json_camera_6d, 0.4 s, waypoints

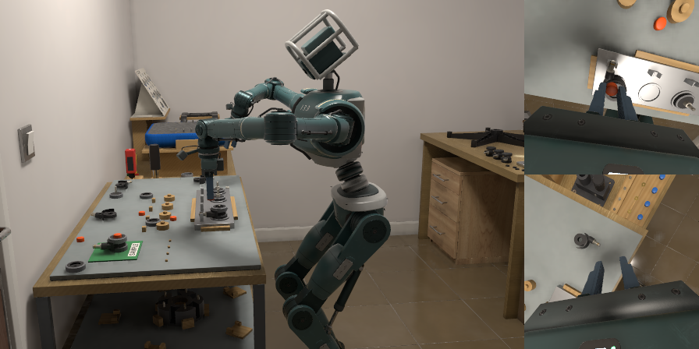R -131 -122 2223, -28 82 50, 70 -19 69, 30. L -164 62 1703, 2 97 24, -10 -23 97, 21. Base. Camera 585, -2 -97 -24
{"right": {"position": [-0.131, -0.122, 2.223], "rotation": [-0.661, -0.544, 0.517, 0.696, -0.186, 0.694], "gripper": 0.030}, "left": {"position": [-0.164, 0.062, 1.703], "rotation": [-0.995, 0.039, -0.094, -0.100, -0.234, 0.967], "gripper": 0.021}, "base": [0.000, 0.000, 0.000]}

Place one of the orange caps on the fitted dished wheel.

{"right": {"position": [-0.131, -0.122, 2.223], "rotation": [-0.661, -0.544, 0.517, 0.696, -0.186, 0.694], "gripper": 0.030}, "left": {"position": [-0.138, 0.075, 1.722], "rotation": [-0.995, 0.042, -0.091, -0.098, -0.239, 0.966], "gripper": 0.000}, "base": [-0.001, 0.000, 0.000]}
